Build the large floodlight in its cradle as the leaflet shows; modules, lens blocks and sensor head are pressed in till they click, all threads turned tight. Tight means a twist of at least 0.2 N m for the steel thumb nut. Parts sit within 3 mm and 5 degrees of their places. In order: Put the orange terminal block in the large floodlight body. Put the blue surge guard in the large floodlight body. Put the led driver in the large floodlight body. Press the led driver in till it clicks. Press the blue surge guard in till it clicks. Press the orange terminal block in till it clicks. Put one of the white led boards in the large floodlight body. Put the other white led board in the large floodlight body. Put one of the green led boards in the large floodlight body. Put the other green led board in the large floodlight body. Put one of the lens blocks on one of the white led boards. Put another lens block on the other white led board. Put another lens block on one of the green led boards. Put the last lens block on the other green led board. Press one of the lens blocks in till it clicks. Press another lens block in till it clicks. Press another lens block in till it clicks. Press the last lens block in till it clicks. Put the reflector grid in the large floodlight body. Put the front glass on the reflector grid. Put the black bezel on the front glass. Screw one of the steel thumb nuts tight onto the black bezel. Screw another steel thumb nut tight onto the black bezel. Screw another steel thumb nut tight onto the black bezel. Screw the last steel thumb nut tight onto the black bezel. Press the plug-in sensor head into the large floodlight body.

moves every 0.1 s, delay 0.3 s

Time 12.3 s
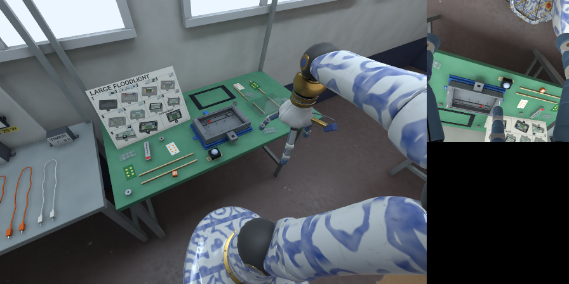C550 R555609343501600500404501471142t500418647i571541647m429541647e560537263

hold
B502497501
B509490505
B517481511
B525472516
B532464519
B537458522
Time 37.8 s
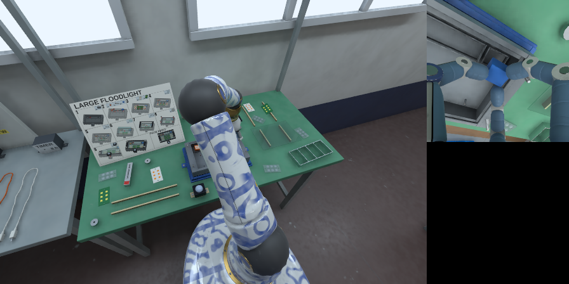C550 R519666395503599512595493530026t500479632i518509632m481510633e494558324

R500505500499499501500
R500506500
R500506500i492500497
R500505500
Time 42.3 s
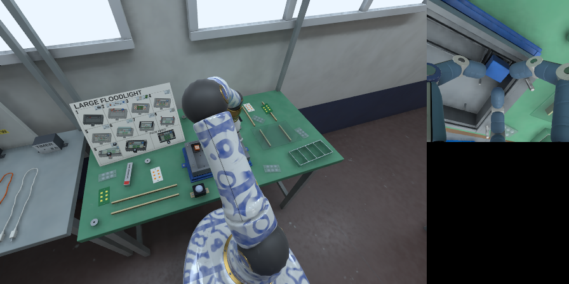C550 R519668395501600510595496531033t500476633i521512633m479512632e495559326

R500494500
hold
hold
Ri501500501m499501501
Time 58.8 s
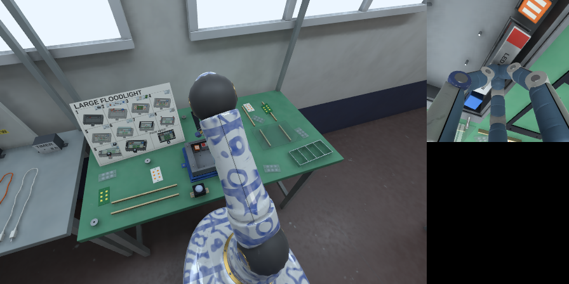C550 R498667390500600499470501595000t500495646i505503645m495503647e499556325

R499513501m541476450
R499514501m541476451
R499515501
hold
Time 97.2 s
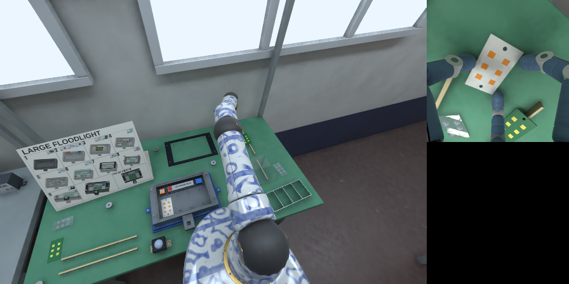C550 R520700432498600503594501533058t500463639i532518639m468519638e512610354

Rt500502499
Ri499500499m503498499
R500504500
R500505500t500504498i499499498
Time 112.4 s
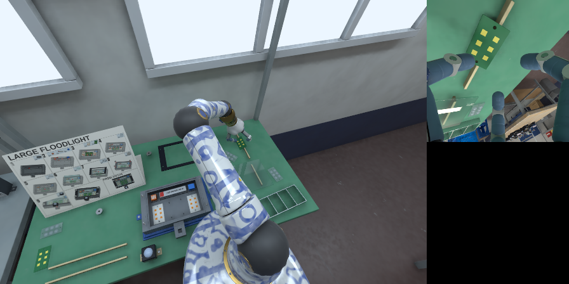C550 R539685411545589512585454526062t500461641i534519641m466520641e485587338

R500500500501500499500
hold
hold
R498507501
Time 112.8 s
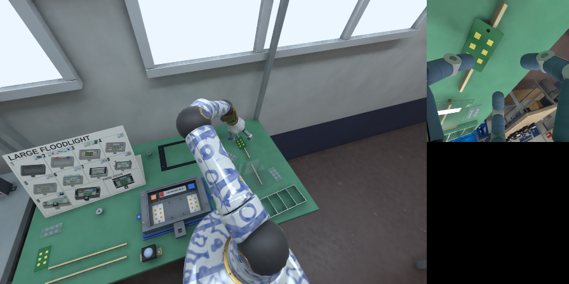C550 R540685413545588512585453525062t500461641i534519641m466520641e486588340

R497516501499500501500
R499522502498500506500
R502523502497500509500
R503518502498500508500
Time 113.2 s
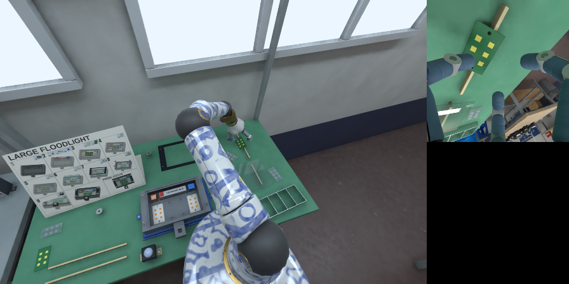C550 R539687413546588513584453525062t500461641i534519641m466520641e485589340

R503512501
R502505501
hold
R501502500
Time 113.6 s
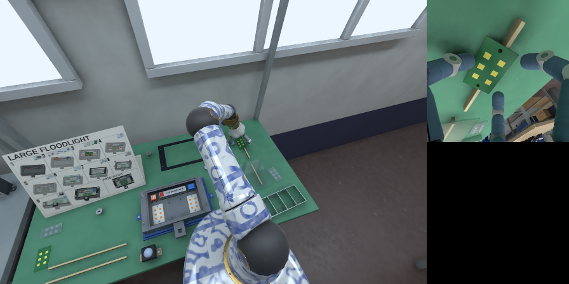C550 R539696414537593509589462526062t500461641i534519641m466520641e492592344

R501502500500501500500
hold
Rt500498501
Rt500500499i498499497m502498497
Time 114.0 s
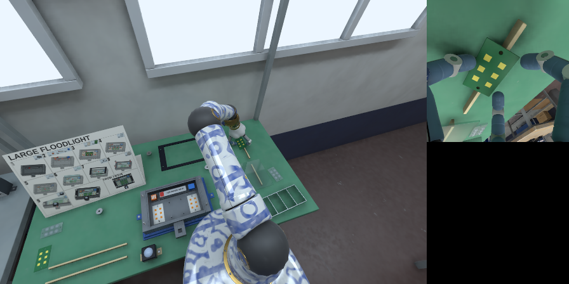C550 R540697414536593510589463527061t500462640i534519641m466520641e493592345

R501503500t500502499i498499500m502498500
R502504500t500505498i494497499m506496499
hold
hold
hold
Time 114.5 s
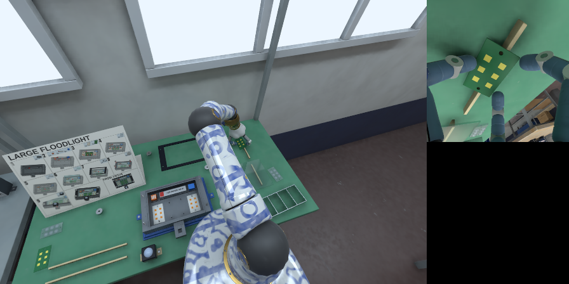C550 R539697414535593509589464526058t500464639i532518639m468519639e493593345

R502504500i498498499m502498499
R503507501t500502499
R504506501
hold
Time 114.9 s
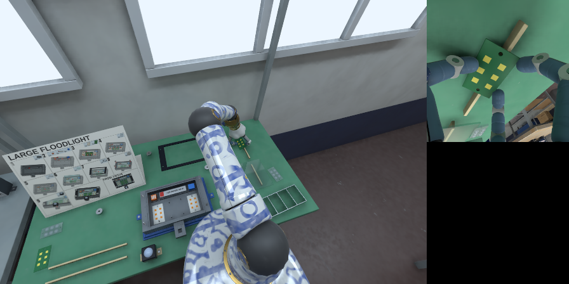C550 R540698414535593509589463526051t500466638i528517640m471517640e493593345

Rm501497499
hold
hold
hold
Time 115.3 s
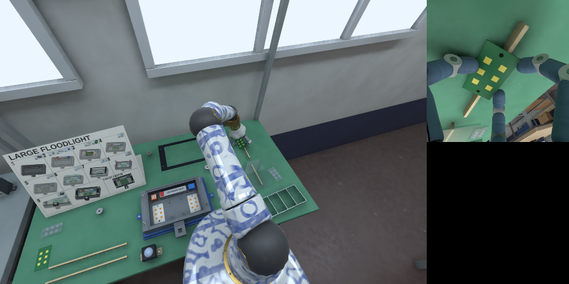C550 R540698414535593509589464526051t500465636i527518639m472518639e494593346

R503503500
R503502500
R503501500
R503500500i500497500m500497500
R503499500
R502497500
R501495500t500504499i499498498m501498498
Rt500505498m501498498
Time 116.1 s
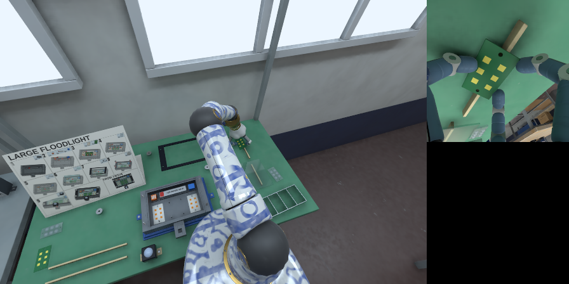C550 R540698414535593509589464526051t500464637i527517639m472517639e494593346

R500498500i498499498m502499498
hold
hold
R500494500
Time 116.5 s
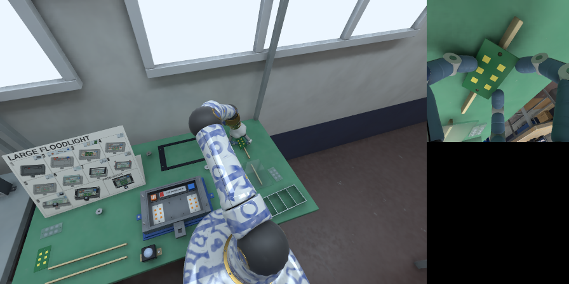C550 R540696414536593509589463526051t500464638i527516638m472516638e494592345

R500486499e496493496
R497477495500500501500t500504498i500499499
R492471489
R483470477499500502500
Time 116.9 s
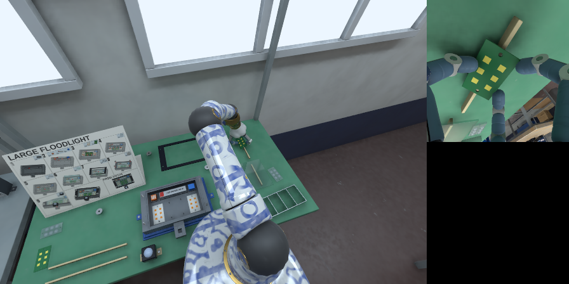C550 R541695414536593509589463526050t500465637i527517637m473517637e494592345

R474474465499500503500
R468481458498500504500
R465488455498500504500
R464492453498500505500
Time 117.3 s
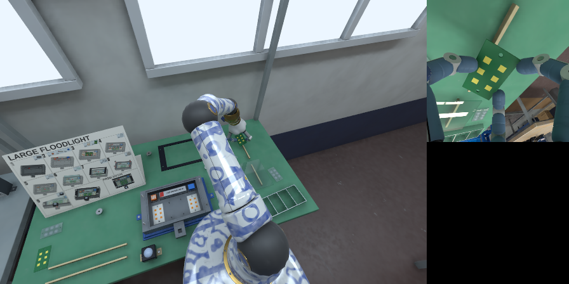C550 R536684409534594509590465526051t500465637i527517637m473517637e490581339

R464494452498500505500
R464494452497500505500
R463494453497500505500
R463494453497500506500
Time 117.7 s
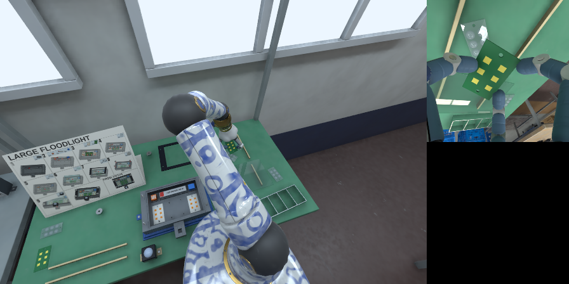C550 R522678389528596509592471527051t500465637i527517637m473517637e483566324

R463494452497500506500
R463494452497500506500
R463494453497500506500
R463494453497500506500
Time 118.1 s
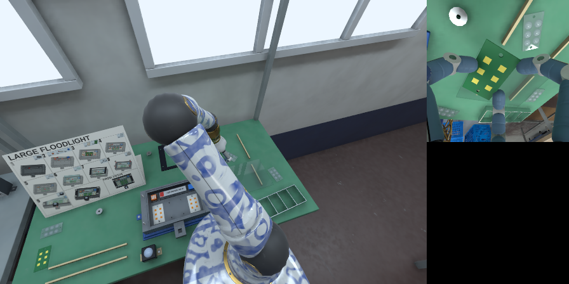C550 R506675369521598506593479529051t500465637i527517637m473517637e481555309

R463494452498500506500
R463496452498500505500
R464501454498500504500
R467511459498500504500
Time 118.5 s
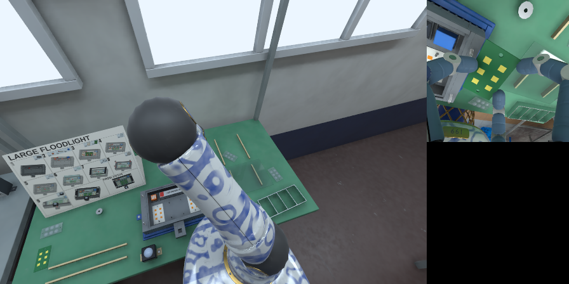C550 R490672348512599503595487530051t500465637i527517637m473517637e482547294

R474521466498500504500
R483528479498500503500
R492530490499500502500
R497525497
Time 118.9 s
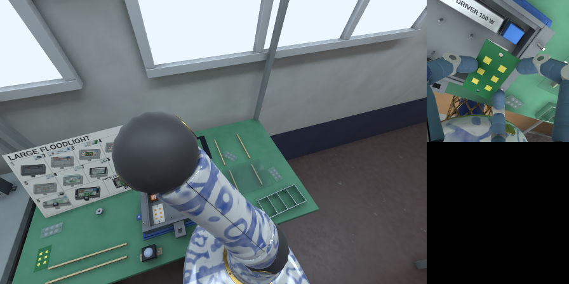C550 R475673328506600502595494530051t500465637i527517637m473517637e483544282

R500517499
R501509500
R500503501500500501500
R500500500
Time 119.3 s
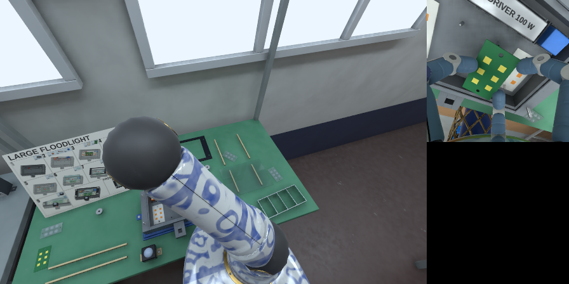C550 R470685322504600500595496530051t500465637i527517637m473517637e477549287

Re499500499
hold
hold
hold
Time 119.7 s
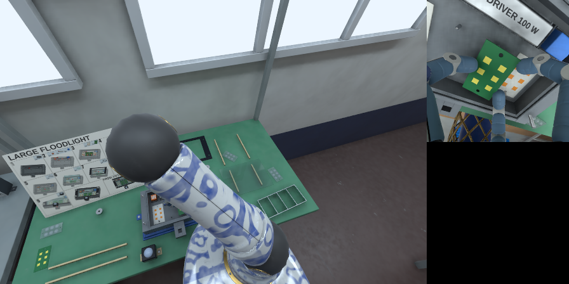C550 R470688322503600500595497530051t500465637i527517637m473517637e476550289

R499502500499500501500
R498504500
R498505501
R499505500
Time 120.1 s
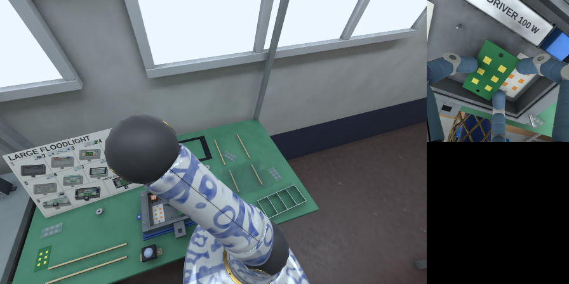C550 R470688322503600500595497530051t500465637i527517637m473517637e475550289

R500505500
R500504500
hold
hold
